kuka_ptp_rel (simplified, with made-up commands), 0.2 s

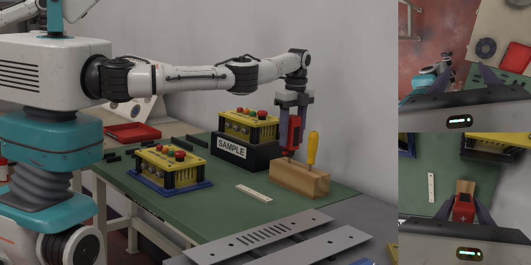R joints 93 52 -89 49 -91 93 -71, 556 -511 145, 1 0 -100, 93 -38 1, 60. L joints 110 71 -76 125 115 -112 -28, 316 299 279, 0 0 -100, 100 4 0, 84. Torso joints 398. Base. Camera -908 -1059 598, 82 50 -27, 53 -85 3

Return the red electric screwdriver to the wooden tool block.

R: PTP_REL {A1 1.31, A2 -0.30, A3 0.16, A4 -0.45, A5 -0.20, A6 1.42, A7 -0.16}
L: PTP_REL {A1 -0.01, A2 0.06, A3 0.00, A4 0.02, A5 -0.01, A6 0.01, A7 -0.04}
